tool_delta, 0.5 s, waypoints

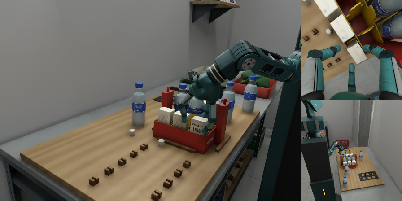R 161 301 689, -10 98 18, 99 12 -12, 64, tips 0 -40 153, 35 20 153, -35 20 153. Base. Camera 434, 1 32 95, 100 -3 0

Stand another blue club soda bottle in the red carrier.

R581516421498501517499t500500500i499500500m501500500 B500500500
